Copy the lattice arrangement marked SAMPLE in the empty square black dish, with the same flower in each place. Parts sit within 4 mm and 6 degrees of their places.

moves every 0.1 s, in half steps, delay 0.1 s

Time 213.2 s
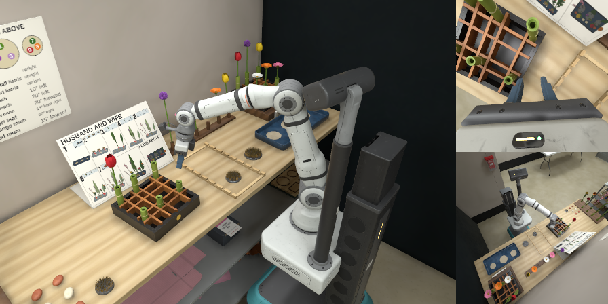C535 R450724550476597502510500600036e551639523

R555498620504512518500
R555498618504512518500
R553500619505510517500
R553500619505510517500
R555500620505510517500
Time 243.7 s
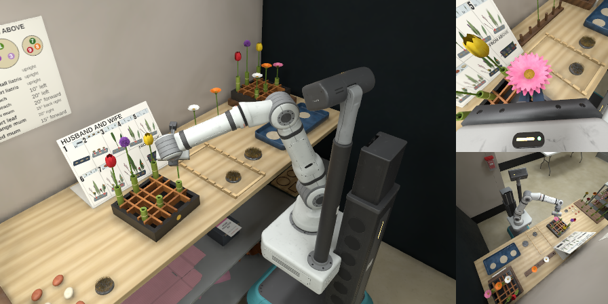C535 R447704530497569572600500504004e538643506

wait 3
R498510499
R497520497
R497526497
R498524499
R500524500
R500522500
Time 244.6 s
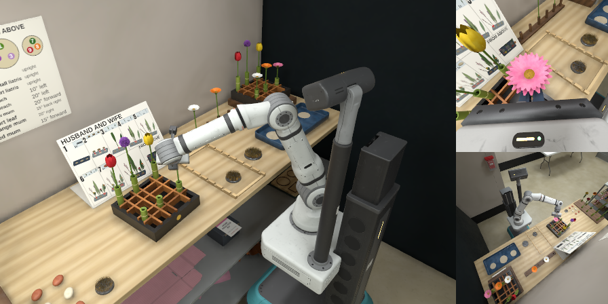C535 R447709530497569572600500504004e536644505

R500514500
R500504500
hold
hold
R500520500501502498509
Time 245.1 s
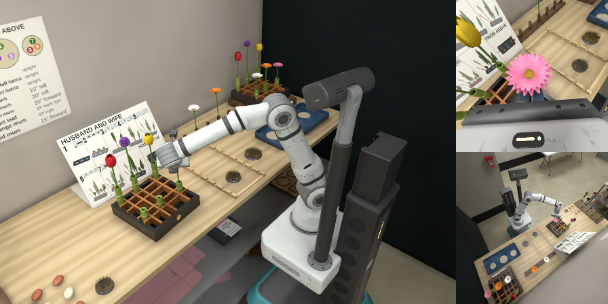C535 R447712530497569572600500504004e536644505

R498542499501502496500
R496560501501500496500
R496564499499498496500
R498556499499500496509
R498544499
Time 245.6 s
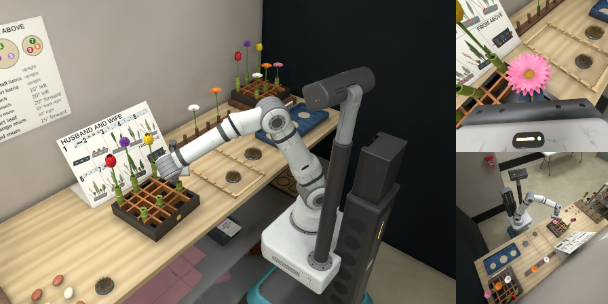C535 R446725530500569572600497503005e530647504

R500528500500500500509
R500514500500500500521
R500506500
R500502500
hold
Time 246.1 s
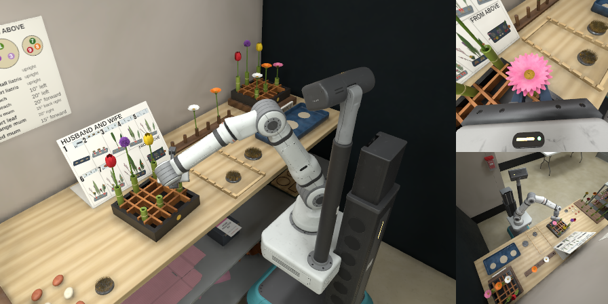C535 R446729530500569573600496503026e528648504

hold
hold
R501500473
R501498443
R503490422498500499500
R503478427496502499510
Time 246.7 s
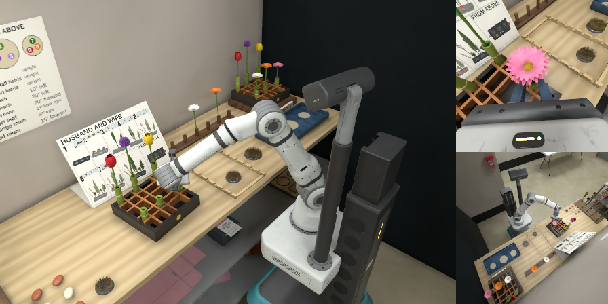C535 R446729522500569573600496503026e528649500

R507442451492508499500
R508408484489512500500
R511390527487510502500
R514394562487502500500
R515412593489492500500
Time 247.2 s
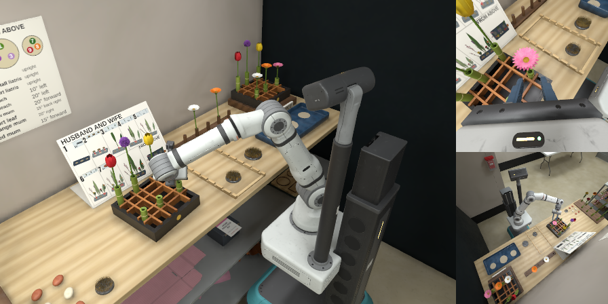C535 R448710518505575566600497497036e535645503

R519430611493482502500
R520454622496474501500
R522468627498468499500
R521480629500464500500
R523488632501462503500
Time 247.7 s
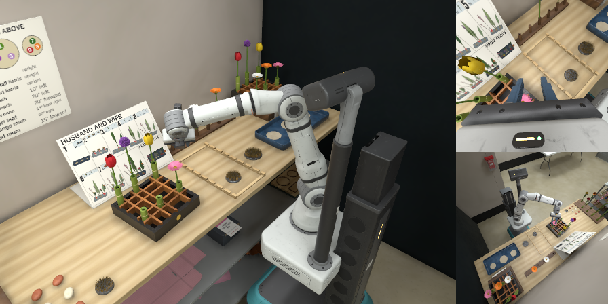C535 R453696547492579561598497517036e552638514

R523498632503460503500
R523506630503460503500
R527516627503458503500
R527528625503458503500
R530538622505456504500
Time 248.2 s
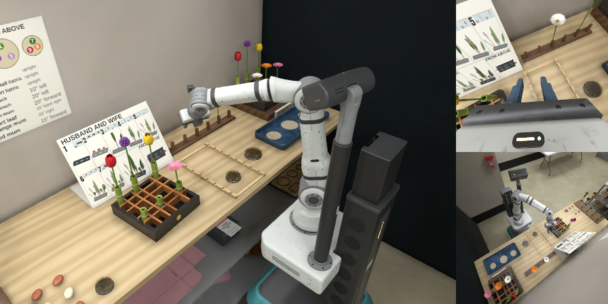C535 R460698584467578554584499554036e565636519

R529548615505458504500
R528550599505462504500
R525550584503466503500
R524548575503470503500
R523546572505472504500
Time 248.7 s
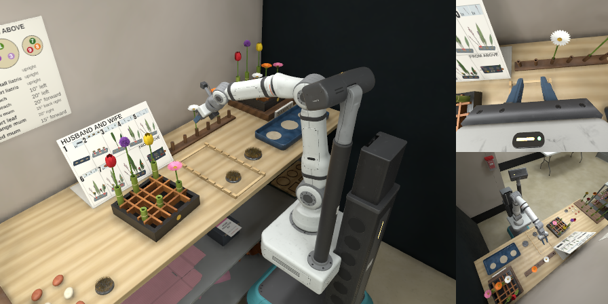C535 R466709606450575542564500577036e564637525

R523548572505472504500
R523548572503470503500
R526550575502468505500
R526552580502466505500
R515554582502466505500
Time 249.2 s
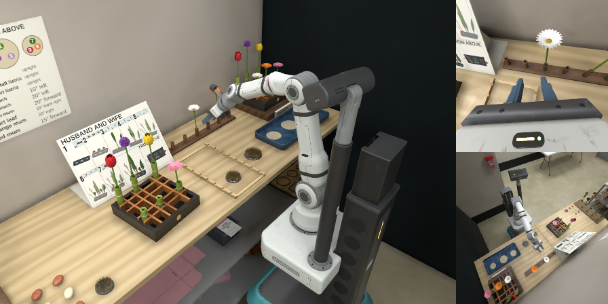C535 R472722625437572529542500591036e558641541

R493552583502468505500
R474538565502476505500
R463518538
R467502514
hold
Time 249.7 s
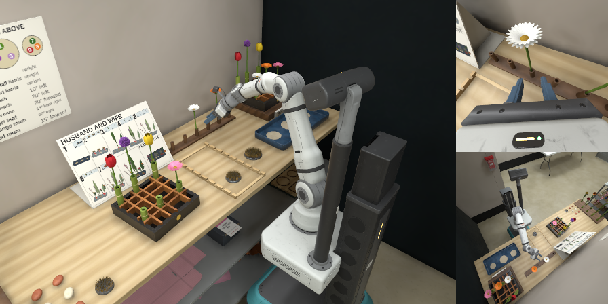C535 R468731640430569516523500597036e551649558

R497500501500500500500
hold
hold
hold
hold
R482498502
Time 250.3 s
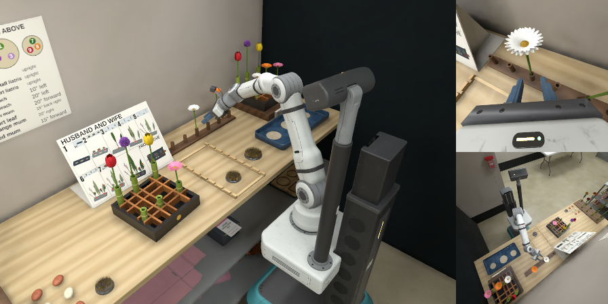C535 R467731641430570516523500597036e550650559

R464498506
R452500510
R454500511
R459498507
R468498506
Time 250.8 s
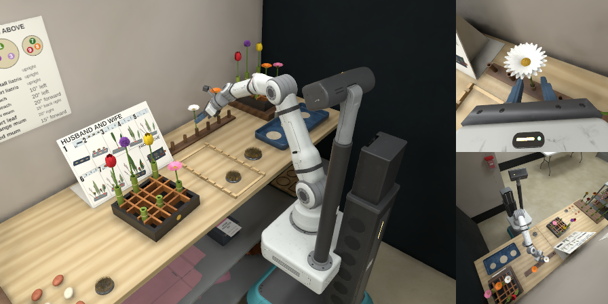C535 R456731643430570516523500597036e545653562

R483498505
hold
R500498500
R501498498500500500464
hold
hold
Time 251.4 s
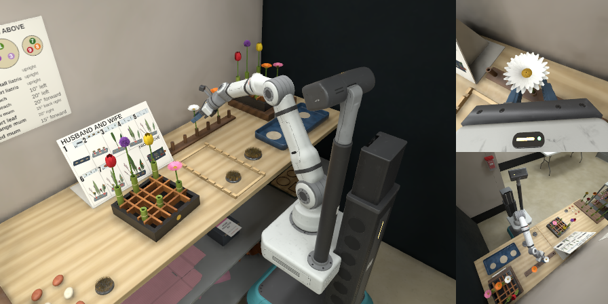C535 R455731643430570516523500597028e544654562

hold
hold
hold
hold
hold
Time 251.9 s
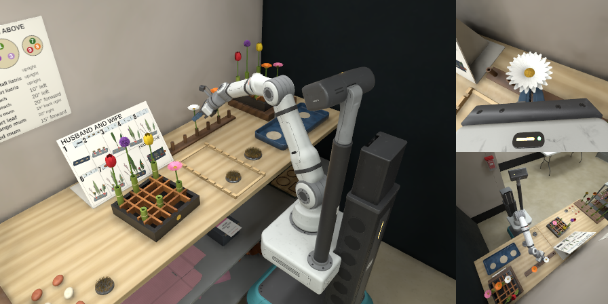C535 R455731643430570516523500597004e544654562

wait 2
R499472502
R497444501
R496420499
R493418491
R484416467
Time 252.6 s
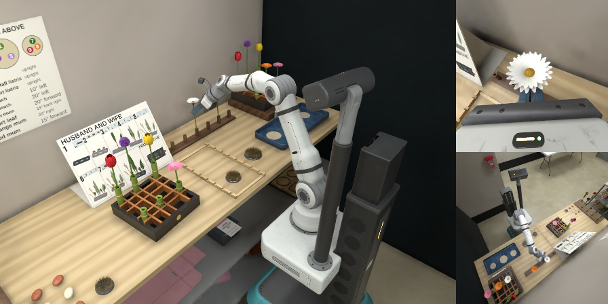C535 R454718643430570516523500597004e545651559

R476420436499502502500
R471438404501506503500
R470460383
R470476370500506500500
R473484369500506500500
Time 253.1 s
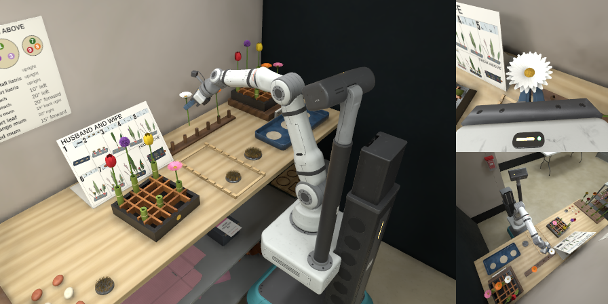C535 R447704619430569520527500596004e550643541

R474490367499506502500
R476492368499506502500
R475492370500506500500
R476492368500506500500
R474492367497506501500
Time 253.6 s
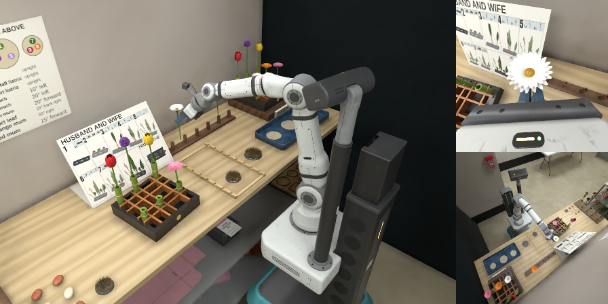C535 R440702585431568524533499594004e558637525

R474494367497504501500
R476494368497504501500
R476492368499506502500
R476492368499506502500
R473492369500506500500
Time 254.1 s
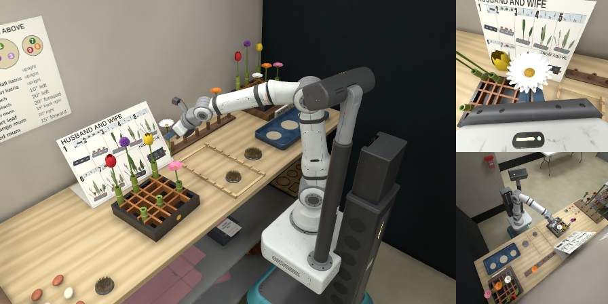C535 R434700551432568528537500593004e562636517

R475494370498506499500
R476494368497506501500
R476494368499506502500
R473494369499506502500
R473496369500506500500
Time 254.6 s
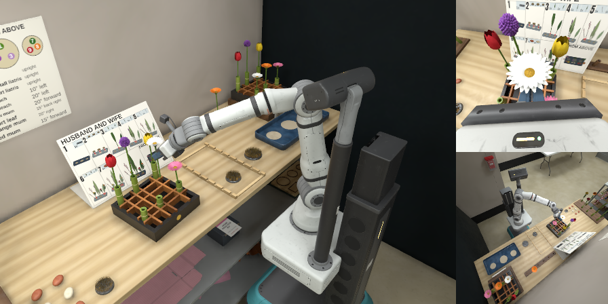C535 R427698517433567532543500590004e557637511

R474498372500506500500
R471508387499506502500
R464524411499504502500
R463534455
R467534492
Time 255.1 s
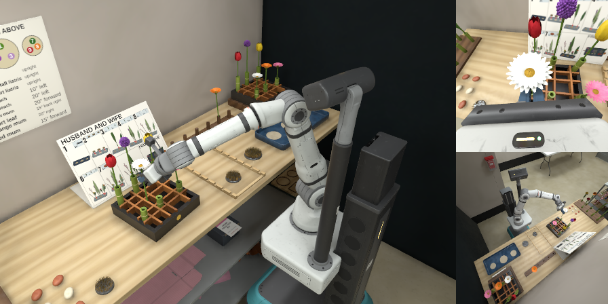C535 R419702492434567535547500588004e544642502

R480520510
R492508505
hold
hold
hold
R502498501500502500500
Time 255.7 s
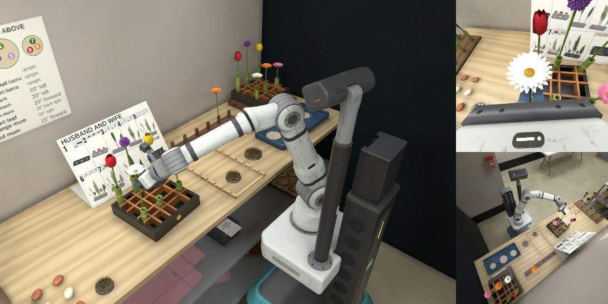C535 R417705493434567535547500588004e541643501

hold
hold
hold
R496512499499500497500
R494522500499500496500
R496526501
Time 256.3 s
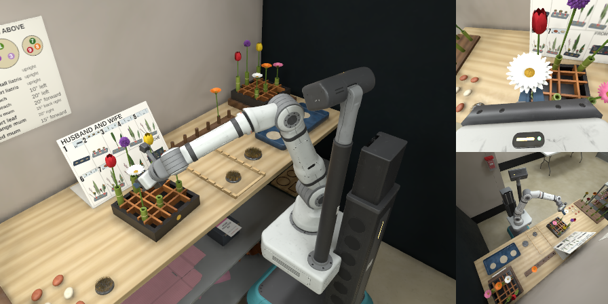C535 R416707493435568535547500588004e540643501

R500524500
R500522500
R498520499
R500512500
hold
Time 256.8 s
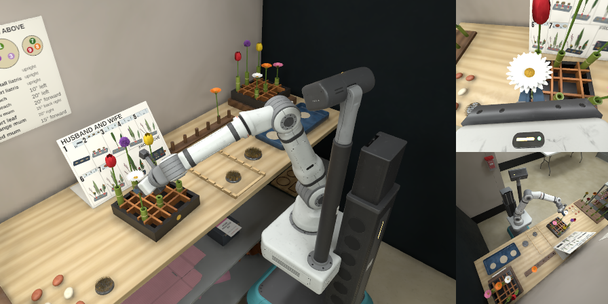C535 R416712493435568535547499588004e538644500

hold
R500500500
R500504500501500498509
R499522502498500499500
R499542502496500499500
R501558503496500499509
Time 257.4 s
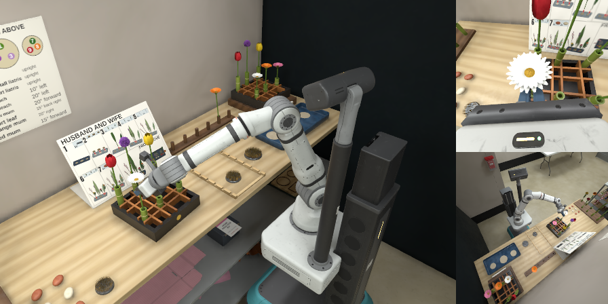C535 R416716493436569534547500588005e537644500

R499562502496500499500
R499556502496500501509
R499544502
R502526501
R502514501500500500521
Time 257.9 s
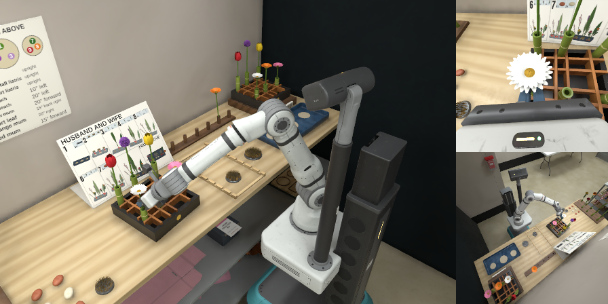C535 R416729493436570533547502588005e533646499

R500506500
hold
hold
hold
hold
R524500487
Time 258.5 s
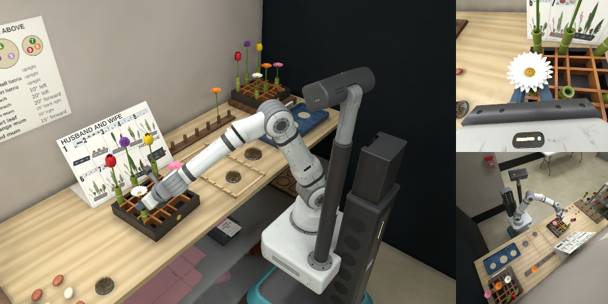C535 R416730493436570533547502588026e533646499

R549498477500498500510
R570486478500496500500
R572474496500494500500
R565448532500490500500
R557426565501484498500
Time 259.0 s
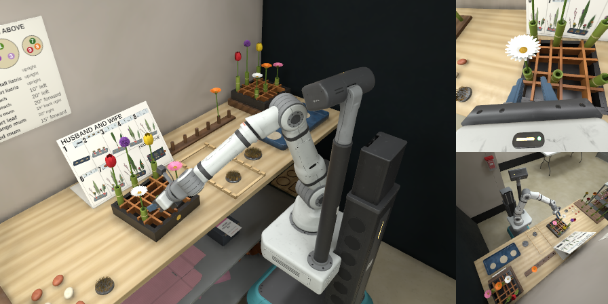C535 R431724492434569530543502590036e547640503

R553416587499484497500
R551420593501486498500
R551428599501492498500
R551436606
R550446614500504500500
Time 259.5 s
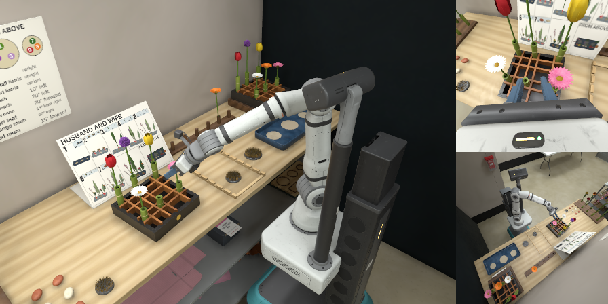C535 R444705516433570523534502594036e572635513

R548456620502510501500
R548468626503516499500
R547478630501522498500
R546486631501526498500
R543492633503530499500
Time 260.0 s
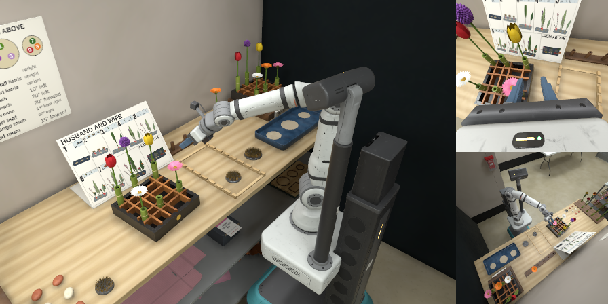C535 R457697548436570532547502588036e584635513

R543494635503530499500
R543496635503532499500
R544504637503534499500
R543512635503536499500
R540522636501536498500
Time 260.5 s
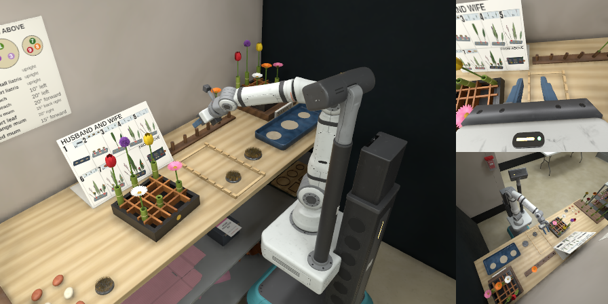C535 R468697582448570549569501572036e580635513

R538528635501538498500
R537540633503542499500
R534550629503544499500
R531558626502546501500
R532562624502546501500
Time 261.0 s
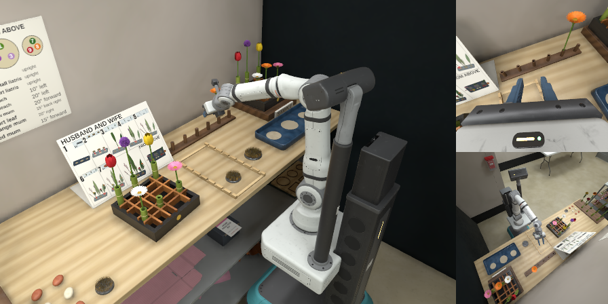C535 R477707616468570564590501543036e565636523

R531566620503546499500
R529566619503544499500
R523558619503540499500
R518546615502532501500
R511532606502522501500
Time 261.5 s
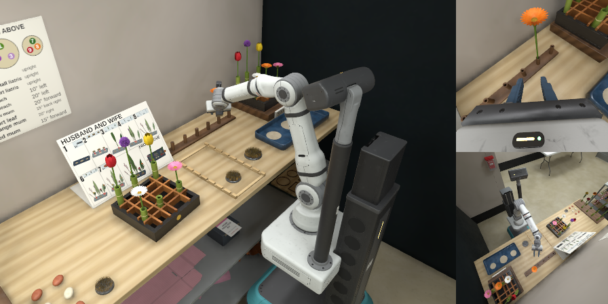C535 R484722646493570571600501510036e549643542

R506520594503514499500
R502510571
R498504546
R498500523
hold
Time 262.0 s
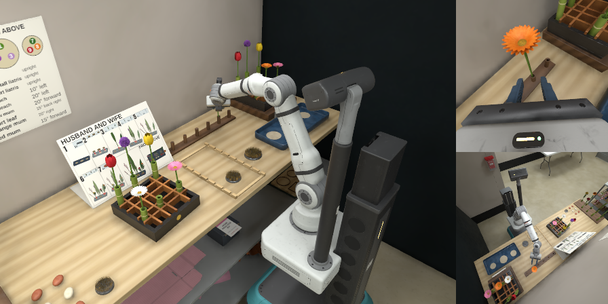C535 R485725662498570572600500504036e543649553

hold
hold
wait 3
R500500517
R502500537
R502502547
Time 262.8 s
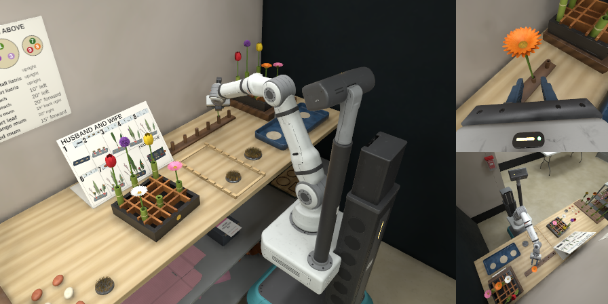C535 R485725664497569572600500504036e542651555

R501500545
R499498538
R499498532
R502500518
hold
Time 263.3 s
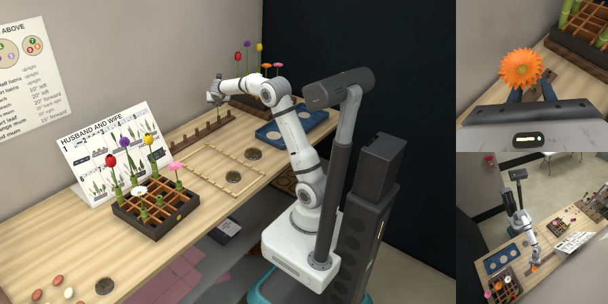C535 R485725674498569572600500504036e540655561

R500498500
R498498499500500500464
hold
R500500500
hold
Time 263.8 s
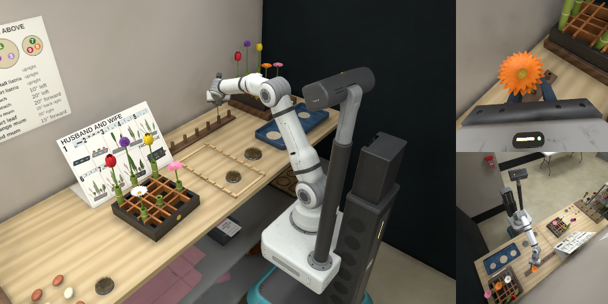C535 R485725674498569572600500504021e540655561

hold
hold
hold
hold
hold
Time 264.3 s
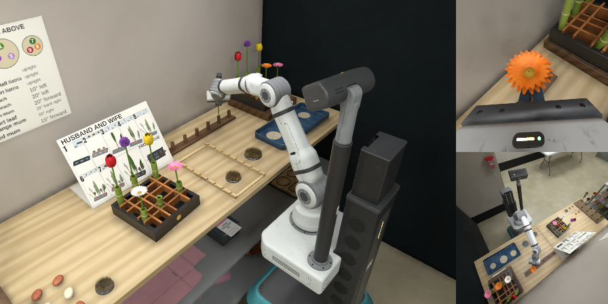C535 R485725674498569572600500504004e540655561

hold
R500474500
R500446500
R499424496
R498420489
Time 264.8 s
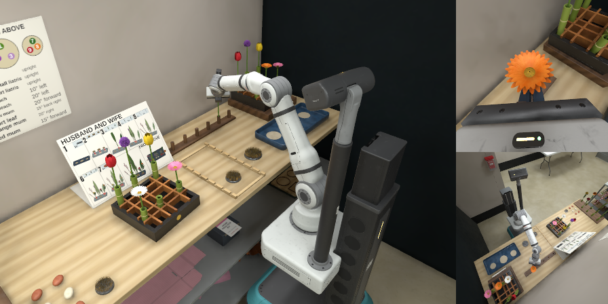C535 R485716674497569572600500504004e542653559

R487430459496496501500
R477440423491492501500
R470452395490490498500
R464458383490488498500
R461464378488486498500
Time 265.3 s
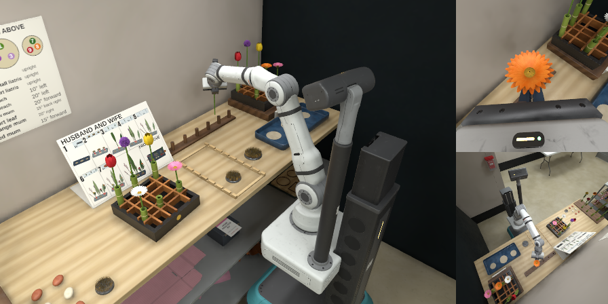C535 R479701654493573567599500510004e546646547

R463464378485486499500
R463462378486486497500
R461462378488488498500
R462462376488488498500
R464464376486486497500
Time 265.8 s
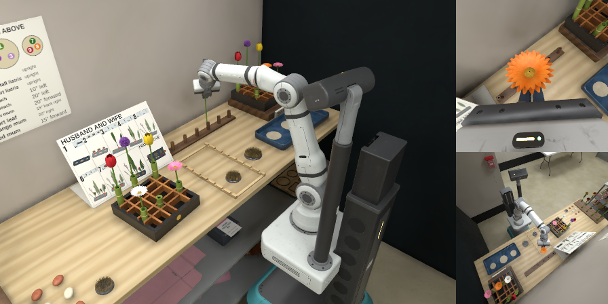C535 R469691623487580558598500522004e552640533

R464464376486486497500
R464464376488486498500
R465466374491484497500
R467470373491482497500
R468472371492482497500
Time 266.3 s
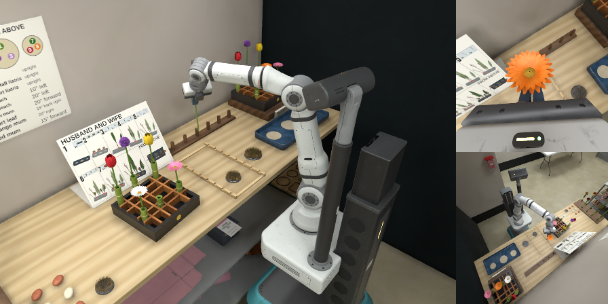C535 R460682588481586548593500536004e556638523

R470474372492480497500
R472478371494478498500
R475482370496476499500
R476486368498476499500
R476488368500474500500
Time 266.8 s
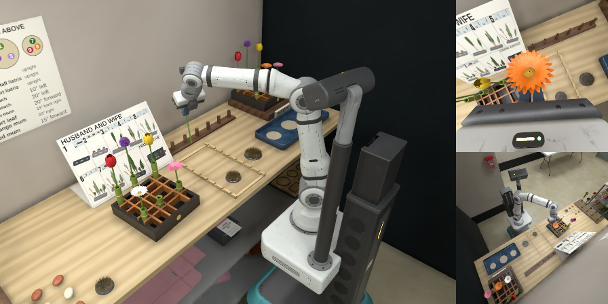C535 R453676554474587541584500554004e560637517

R475496370501472503500
R475504370503470503500
R472514371506468506500
R467526373510468512500
R464544383515466518500
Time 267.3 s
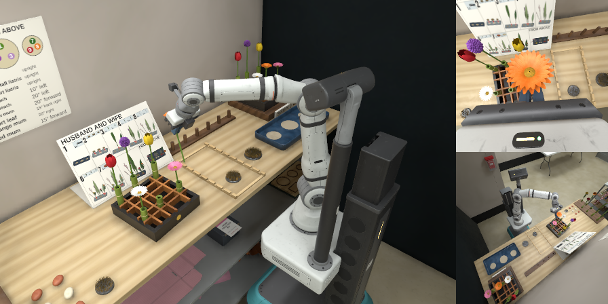C535 R446680522458582538567500574004e563636512

R460560392517464523500
R455572412516466525500
R452574434513470522500
R455562467508482513500
R464546493502492507500
